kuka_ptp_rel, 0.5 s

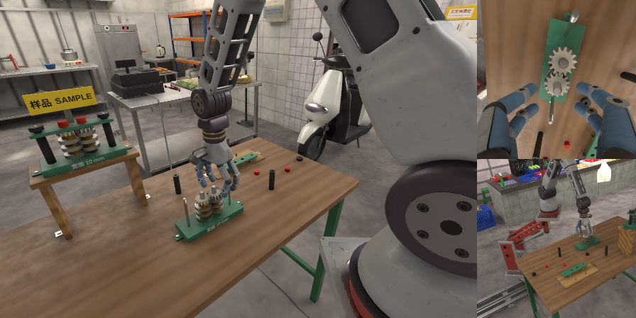R joints 45 33 118 -1 29 -9, 594 -342 112, -1 -1 -100, 82 -57 0, 62, tips 19 -38 147, 18 39 147, -18 38 147, -18 -38 146. Torso joints 460. Base. Camera 501 223 516, 5 -87 -49, -100 -5 -2

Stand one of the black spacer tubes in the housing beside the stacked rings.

PTP_REL {A1 8.48, A2 -2.54, A3 0.17, A4 0.13, A5 2.19, A6 -5.51}
GRIP(47.2)
SET_thumb({thumb_x 0.0, thumb_y 2.7, thumb_z -0.2})
SET_index({index_x 0.0, index_y -2.5, index_z -0.2})
SET_middle({middle_x 0.0, middle_y -2.3, middle_z -0.2})
SET_ring({ring_x 0.0, ring_y 2.3, ring_z -0.2})
